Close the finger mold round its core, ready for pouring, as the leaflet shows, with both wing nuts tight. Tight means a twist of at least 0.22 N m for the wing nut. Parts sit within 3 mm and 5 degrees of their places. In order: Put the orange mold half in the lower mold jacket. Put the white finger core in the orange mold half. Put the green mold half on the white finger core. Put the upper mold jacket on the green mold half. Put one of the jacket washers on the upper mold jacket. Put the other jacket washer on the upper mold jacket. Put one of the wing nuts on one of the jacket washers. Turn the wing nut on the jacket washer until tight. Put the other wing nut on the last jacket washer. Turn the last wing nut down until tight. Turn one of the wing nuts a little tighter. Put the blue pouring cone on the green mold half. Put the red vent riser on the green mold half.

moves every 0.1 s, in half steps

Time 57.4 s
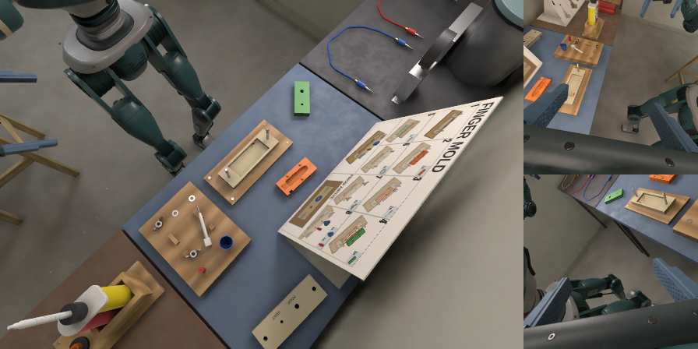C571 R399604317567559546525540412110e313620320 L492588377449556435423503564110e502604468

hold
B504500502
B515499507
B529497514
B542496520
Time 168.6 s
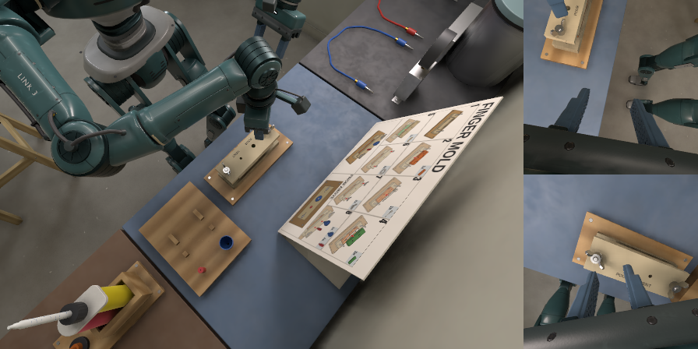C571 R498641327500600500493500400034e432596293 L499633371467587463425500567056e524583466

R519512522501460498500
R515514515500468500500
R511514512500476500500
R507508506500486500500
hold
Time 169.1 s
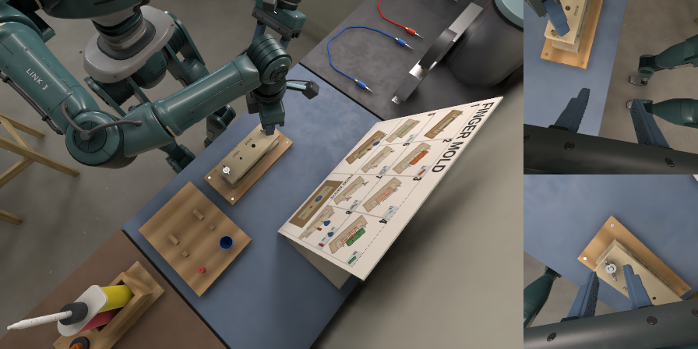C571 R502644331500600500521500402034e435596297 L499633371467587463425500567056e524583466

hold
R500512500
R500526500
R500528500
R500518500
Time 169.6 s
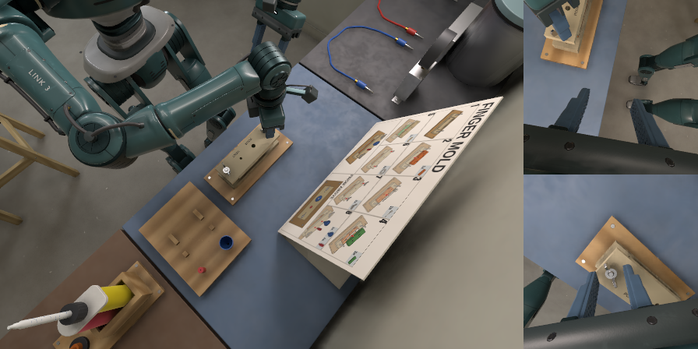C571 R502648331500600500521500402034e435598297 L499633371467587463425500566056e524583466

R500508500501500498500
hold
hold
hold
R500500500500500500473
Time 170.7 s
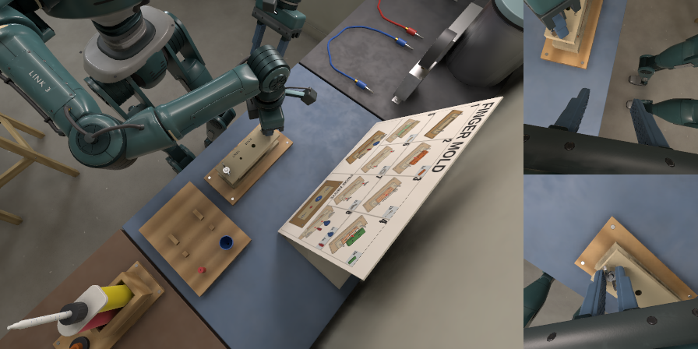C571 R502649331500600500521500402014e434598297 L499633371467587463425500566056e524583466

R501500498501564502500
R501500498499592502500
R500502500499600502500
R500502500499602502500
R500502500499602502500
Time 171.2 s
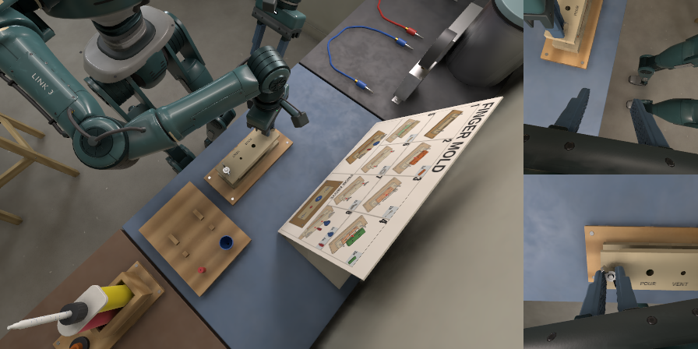C571 R502649331500600500445501417014e434601298 L499633371467587463425500567056e524583466

R500502500499602502500e499522510
R500502500499602502500
R500502500499588502500
R500502500499560502500
R502502501500542500500
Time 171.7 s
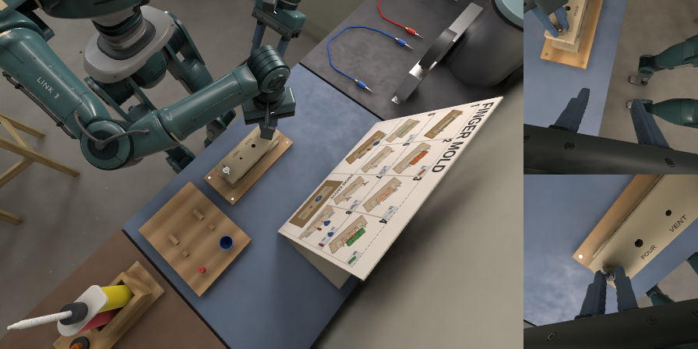C571 R502649331500600500402500482014e434606300 L499633371467587463425500567056e524583466

R502502501500536500500
R502502501500534500500
R502502501500534500500
R502502501500530500500
R502502501500524500500
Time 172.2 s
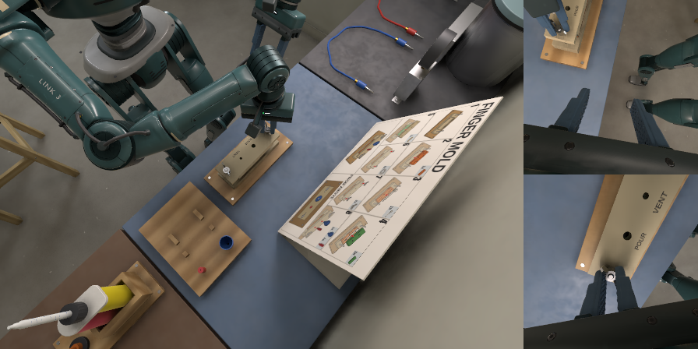C571 R501649331500600500401500513014e434607301 L499633371467587463425500567056e524583466

R502502501500518500500
R502502501500516500500
R502502501500516500500
R502502501500516500500
R502502501500518500500
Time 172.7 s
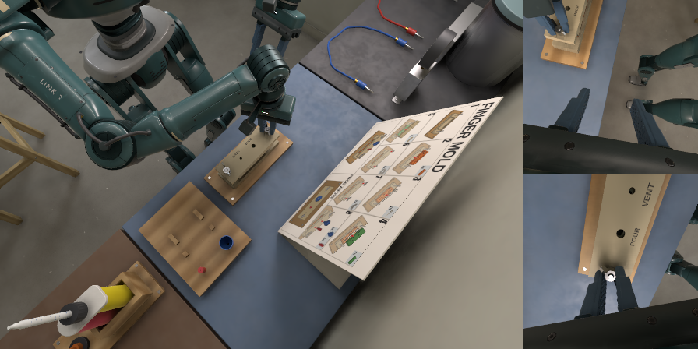C571 R501649331500600499404500528014e434608301 L499633371467587463425500567056e524583466

R502502501500518500500
R502502501500516500500
R502502501501516498500
R500500500500500500500
hold
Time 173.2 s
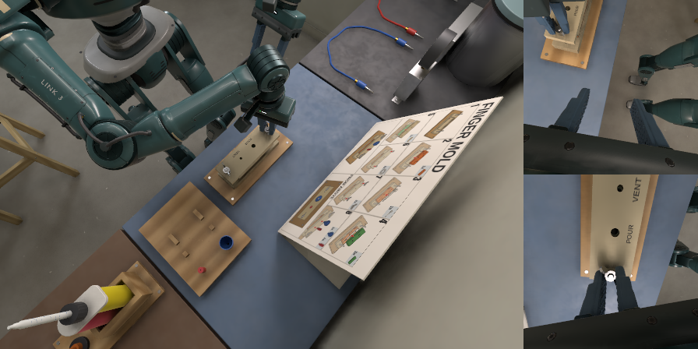C571 R501649331500600499407500537014e434608301 L499633371467587463425500566056e524583466

hold
hold
hold
R500500500500500500532
hold
hold
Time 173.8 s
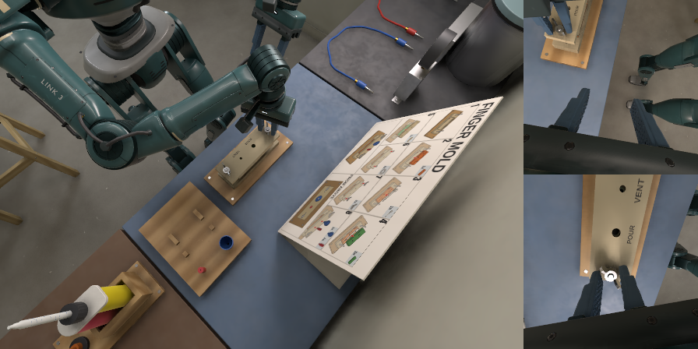C571 R501649331500600499407500536028e434608301 L499633371467587463425500566056e524583466

hold
hold
hold
hold
R500488500
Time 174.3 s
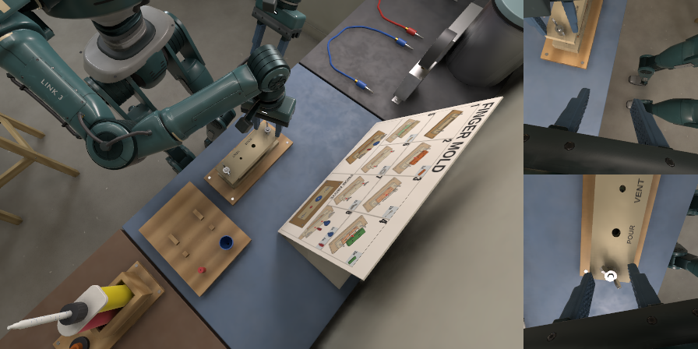C571 R501649331500600499407500536046e434608301 L499633371467587463425500566056e524583466

R499472498500498500500
R491470474496486501500e497462474
R479482442489470503500e481454457
R472492417484460504500e467452449
R466500407482456503500e458464451
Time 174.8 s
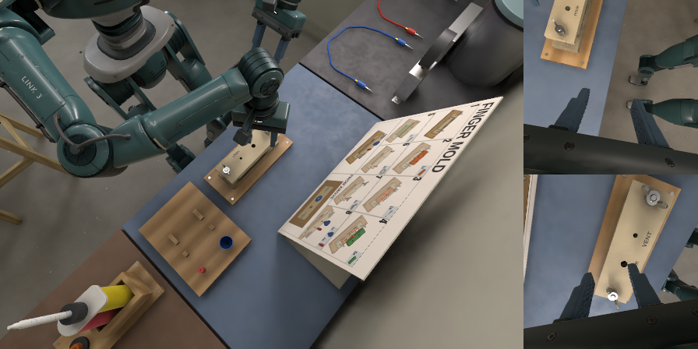C571 R497644317499599490401500513046e430599293 L499633371467587463425500567056e524583466

R465502403481454501500e449474452
R467504405482452499500
R467504403480452496500
R467506403480452496500
R469508404481452495500
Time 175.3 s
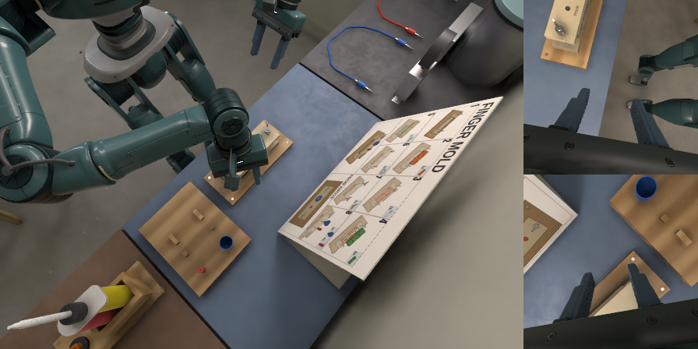C571 R488645291509596473405500468046e414594281 L499633371467587463425500566056e524583467

R471510406481452493500
R471510411484456491500
R474512418484458491500
R477512427486462492500
R483512437488468490500
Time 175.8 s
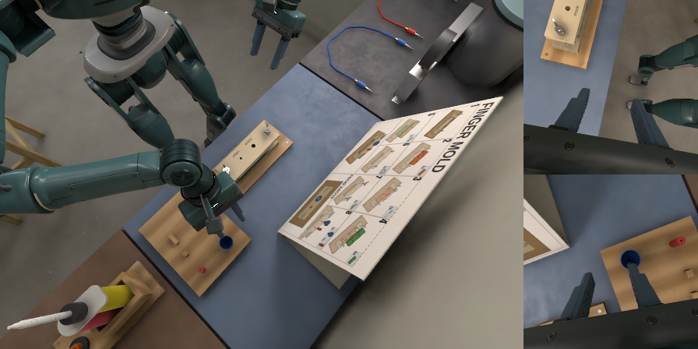C571 R481648268528590467425499434046e393592275 L499633371467587463425500566056e524583467

R485514450492474491500
R488514463493478494500
R494510477495486495500
R498504491499496498500
hold
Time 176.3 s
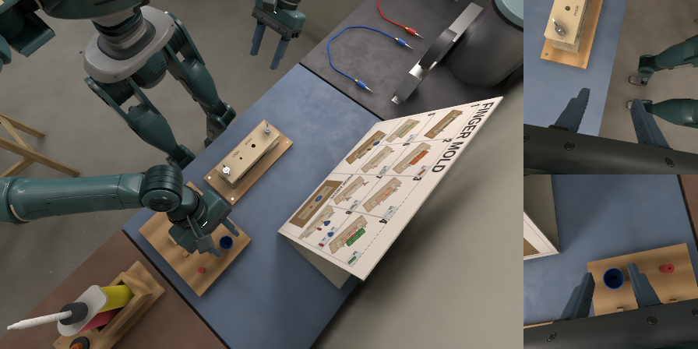C571 R479651261537587468435500424046e384592274 L499633371467587463425500566056e524583467

hold
R498516499
R498532499
R498532501
R500522500
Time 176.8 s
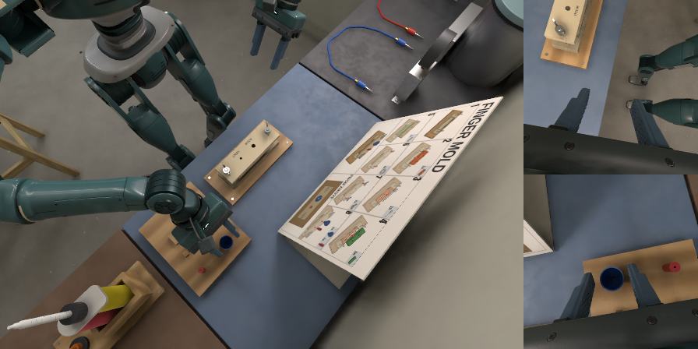C571 R479656262536588468435500424046e385594274 L499633371467587463425500567056e524583466

R500512500
R500504500
hold
hold
R500500500500500500477
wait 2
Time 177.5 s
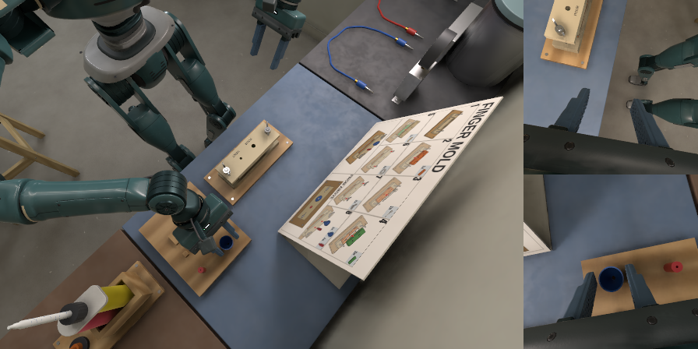C571 R479657261536588468435500424036e385595275 L499633371467587463425500567056e524583466

hold
hold
hold
R500490500
R500470500500500500490
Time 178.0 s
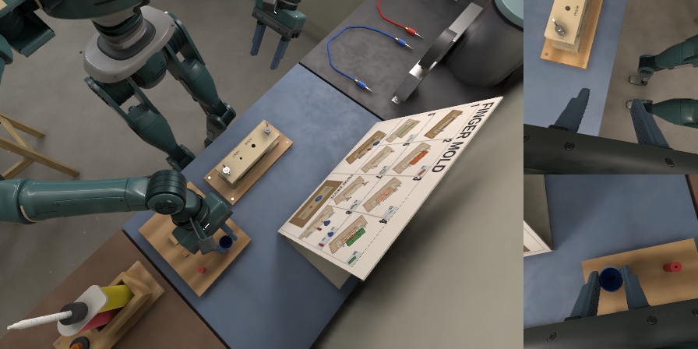C571 R479656262536587468435500424029e385595275 L499633371467587463425500567056e524583466

R501450511500496500500
R505438533500490500500
R511438557500486500500
R514450581500482500500
R516464596502480501500
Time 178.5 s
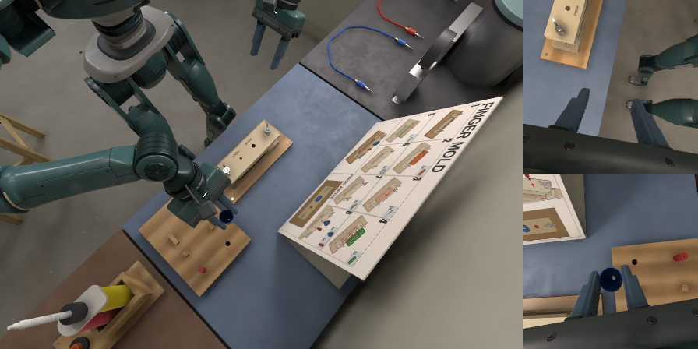C571 R481641276540587473444500417029e385590274 L499633371467587463425500567056e524583466

R517474602502480501500
R518482605500480500500
R518488605500480500500e545498504
R517494602499480502500
R516500598500480500500
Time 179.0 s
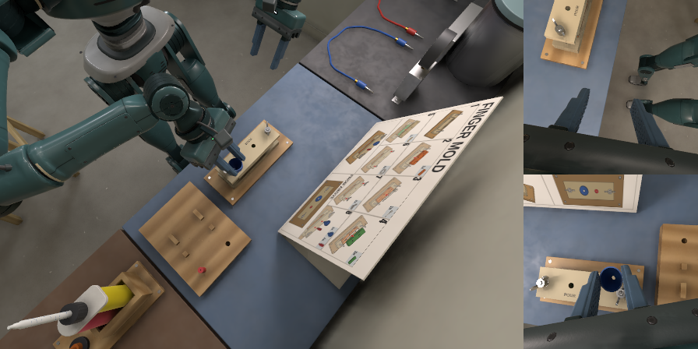C571 R485637304544587481461499408029e396591275 L499633371467587463425500567056e524583466

R516506590500482500500
R513508577502486501500
R510512561502488501500
R507516548500490500500
R506514531500494500500
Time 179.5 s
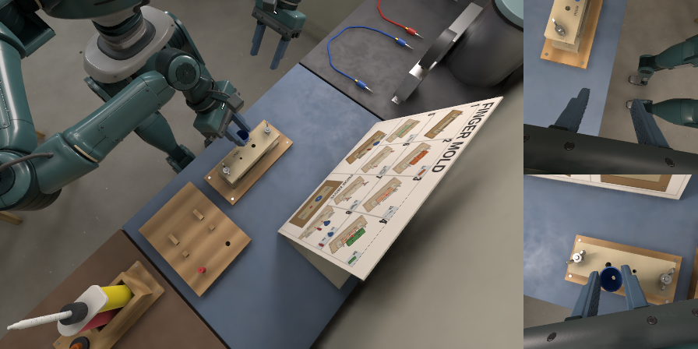C571 R488640322546588486472500404029e407594278 L499633371467587463425500567056e524583466

R502506513
hold
hold
hold
R502500499
R507502498
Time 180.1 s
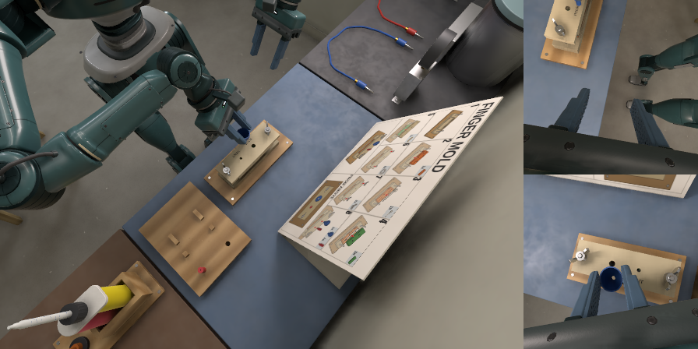C571 R488641323546588487472500404029e408595279 L499633371467587463425500567056e524583466

R511502497
R512502495
R510500495
R509500496
R511502497
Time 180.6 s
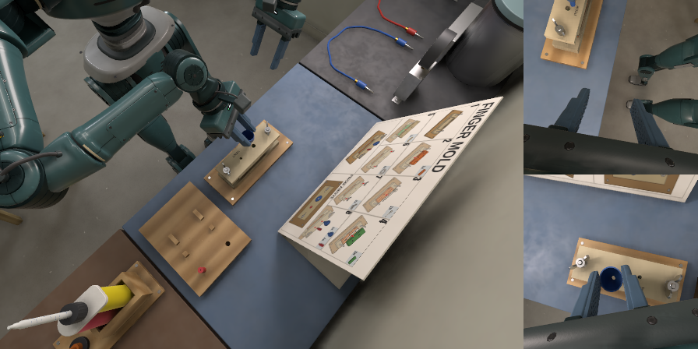C571 R491641322546588487472500404029e409595279 L499633371467587463425500566056e524583466

R511504497
R509504496
R507506496
R507506496
hold
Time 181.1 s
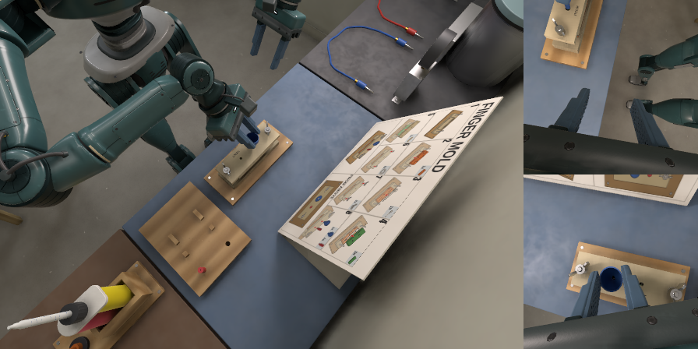C571 R494642321546588487472500404029e410596280 L499633371467587463425500566056e524583466

R502502501
R499502502
hold
R498504501
hold
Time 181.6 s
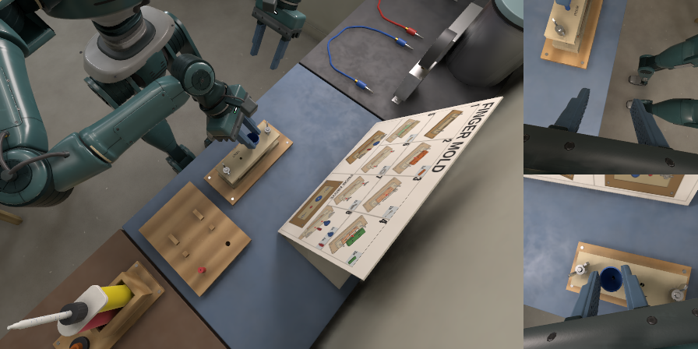C571 R494643321546588487472500404029e410596280 L499633371467587463425500566056e524583466

R498500499
R499500498
hold
R501504498
R501506498
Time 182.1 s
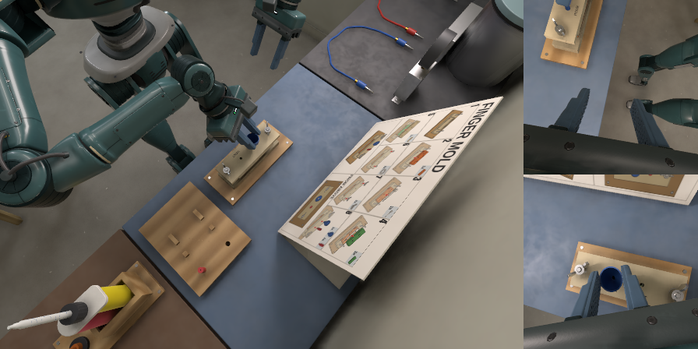C571 R494643321547588487472500404029e410596280 L499633371467587463425500566056e524583466

R500508500
R500510500
R500510500
R500508500
R500508500
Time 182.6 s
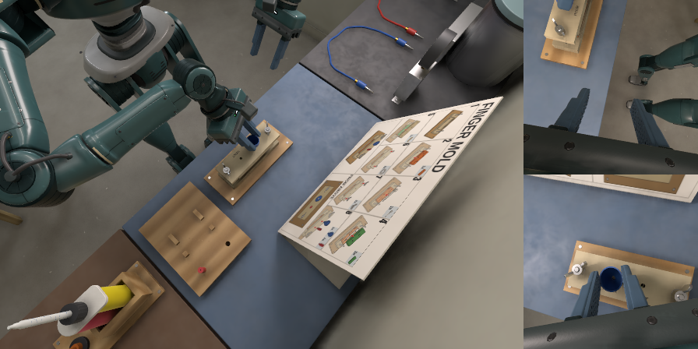C571 R494646321546588487472500404029e410597280 L499633371467587463425500566056e524583466

R500510500
R500508500
hold
hold
R500500500
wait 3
R500500500500500500514
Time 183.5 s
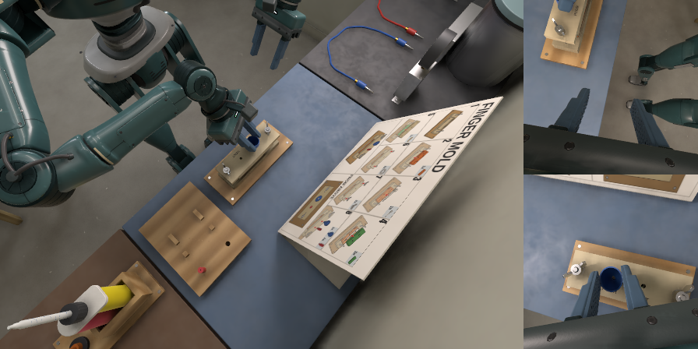C571 R494646321546588487472500404029e410598281 L499633371467587463425500566056e524583466

hold
hold
hold
R500498500
R499482498
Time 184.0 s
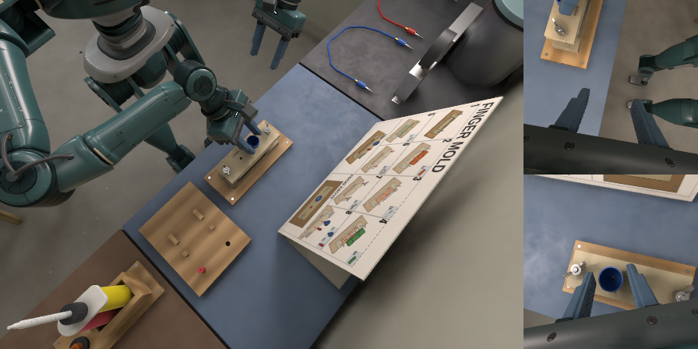C571 R494646321546588487472500404043e410598281 L499633371467587463425500567056e524583466

R496466491
R486464461500506500500
R472472430500510500500
R465482411500512500500
R462492402500512500500
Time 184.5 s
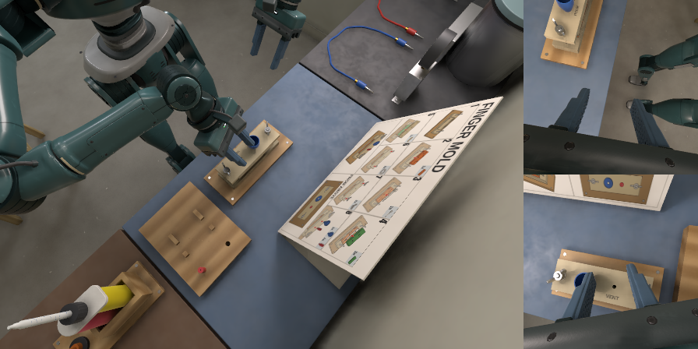C571 R489639307546588484466500406043e400593276 L499633371467587463425500567056e524583466

R461500397500514500500
R461504397500514500500e430482488
R460508399500512500500
R460510399500512500500
R462514402500514500500
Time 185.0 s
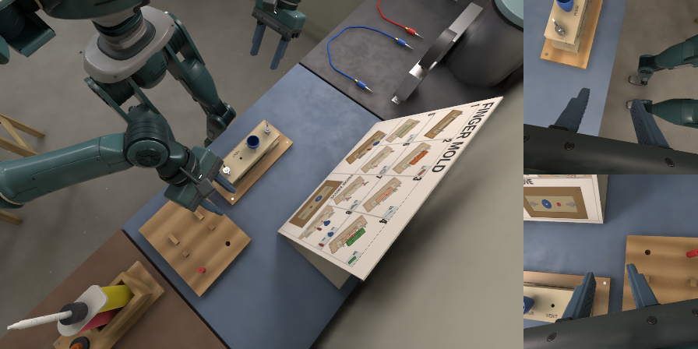C571 R478640279543588479455500411043e381590273 L499633371467587463425500566056e524583467

R462518402498514499500
R463522404498514499500
R466524409500512500500
R468526422500510500500
R474526437500510500500
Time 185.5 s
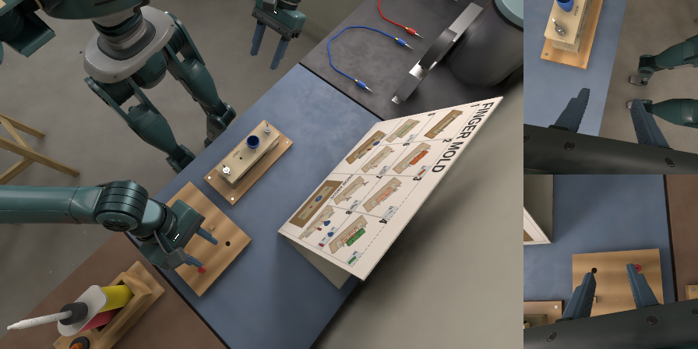C571 R468646254540588474445500416043e372589274 L499633371467587463425500566056e524583467

R480528453500508500500e491500502
R487524467498506499500e496498501
R493514481
hold
hold
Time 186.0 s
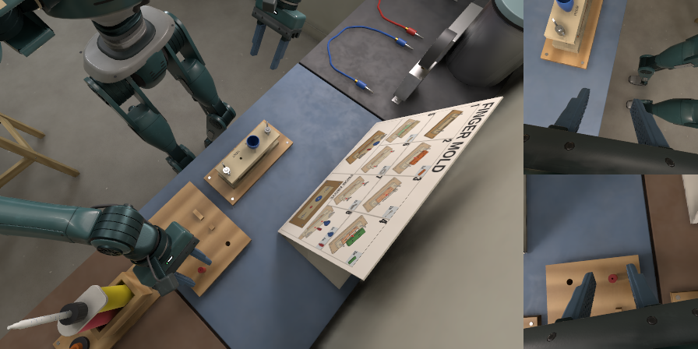C571 R465651247539587471442500419043e371590274 L499633371467587463425500566056e524583466

hold
R499518502500500500483
R498536501
R496540501
R498528499
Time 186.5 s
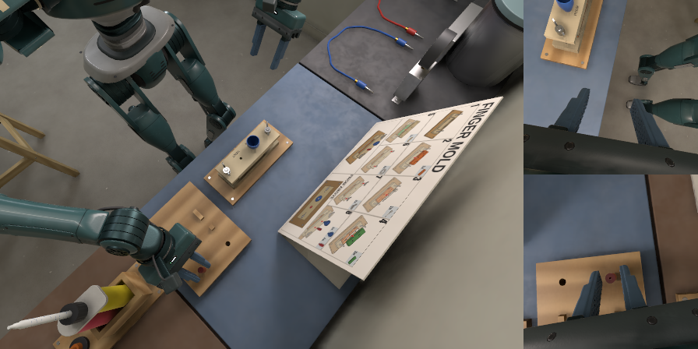C571 R465658247539588471442500419026e371592275 L499633371467587463425500567056e524583466

R500514500
hold
hold
R500500500500500500481
hold
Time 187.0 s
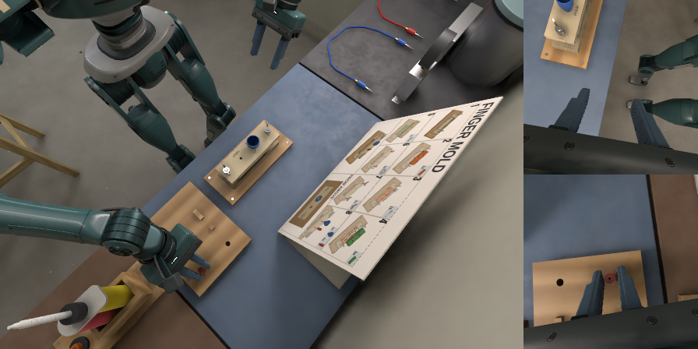C571 R465659247539588471442500419015e371592275 L499633371467587463425500567056e524583466

hold
hold
R500496500
R500480500
R501460502
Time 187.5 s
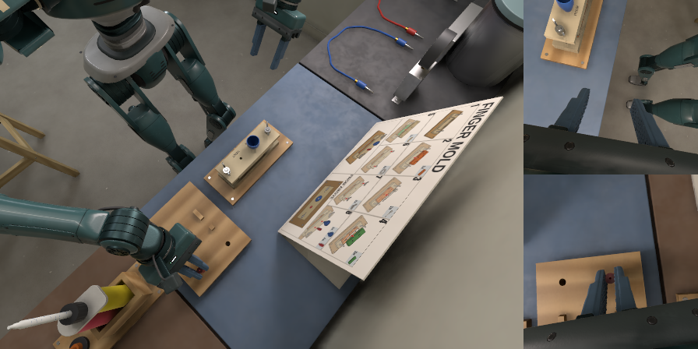C571 R465656247539587471442500419012e371592275 L499633371467587463425500567056e524583466

R505444520500496500500
R511436543502494501500
R519438566502492501500
R522448583500490500500
R523458594500490500500
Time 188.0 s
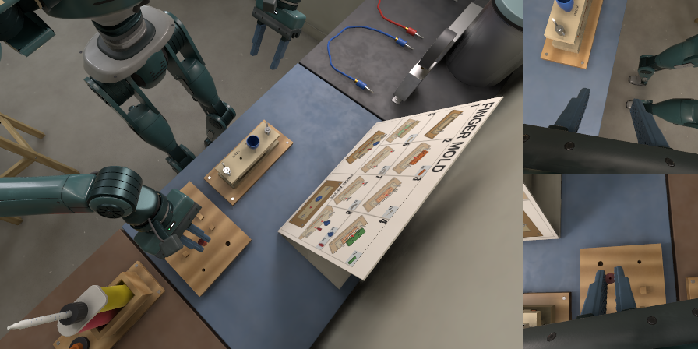C571 R469640263541587474447500415012e371588274 L499633371467587463425500567056e524583466

R527464595500490500500e524492495
R528472598502488501500
R526480599502488501500
R525486601500490500500
R525492601500490500500
